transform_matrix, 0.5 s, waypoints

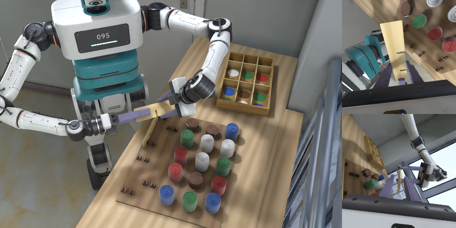R 421 86 1040, -3 100 -1, 57 2 82, 35. L 422 148 1045, -52 -36 -77, 82 2 -57, 49. Base. Camera 1249 -84 1935, -65 21 -73, 31 95 0
right matrix: -0.822 0.568 -0.030 0.421 -0.022 0.021 1.000 0.086 0.569 0.823 -0.005 1.040; gripper: 0.035
left matrix: -0.225 0.823 -0.522 0.422 0.931 0.024 -0.363 0.148 -0.286 -0.568 -0.772 1.045; gripper: 0.049
base: 0.000 0.000 0.000

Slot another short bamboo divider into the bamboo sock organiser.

right matrix: -0.822 0.568 -0.030 0.421 -0.021 0.021 1.000 0.086 0.568 0.823 -0.005 1.041; gripper: 0.000
left matrix: -0.225 0.823 -0.522 0.422 0.931 0.025 -0.363 0.148 -0.286 -0.568 -0.772 1.045; gripper: 0.044
